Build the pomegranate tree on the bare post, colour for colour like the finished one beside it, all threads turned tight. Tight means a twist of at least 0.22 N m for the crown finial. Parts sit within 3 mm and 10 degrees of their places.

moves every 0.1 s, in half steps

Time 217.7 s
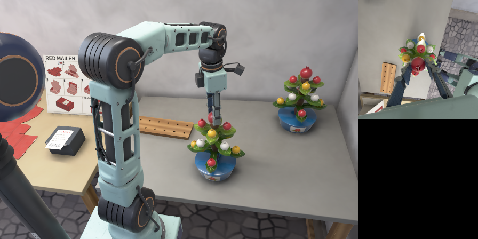C540 R510654435500600499510499401044e460560367

R501502502503610500500
R502502499503610500500
R502502499504610499500
R502502499504608499500
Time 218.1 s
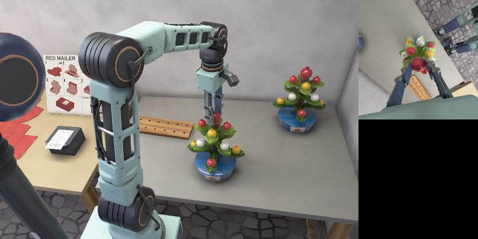C540 R510654435499600499443499418044e459560367

R502502499504608499500
R500502500503598497500
R500502500500584497500
R500502500500550497500
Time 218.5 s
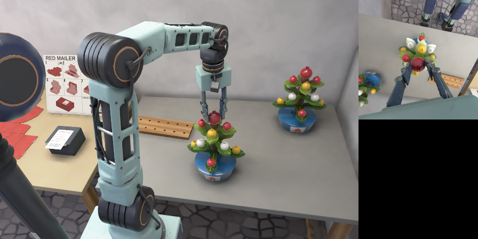C540 R510654435499600500403499477044e459560367

hold
R500502500500502497500
hold
hold
R500502500500498497510
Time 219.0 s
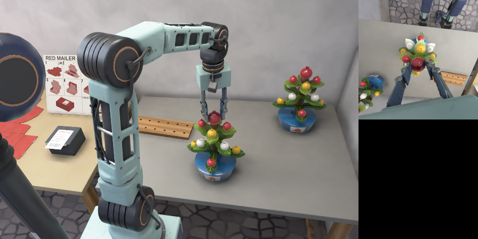C540 R510654435499600500401499485044e459560367

hold
hold
R500498500
R500498500500482500500
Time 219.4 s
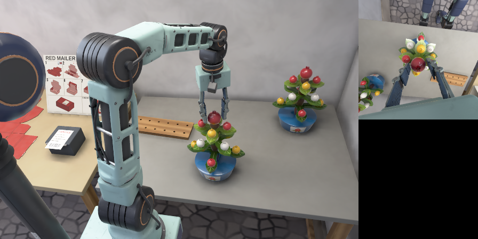C540 R510654435500600500401500484054e459560367

R500500500500450500500
R500500500499420498500
R500500500499400498500
R500500500500394500500
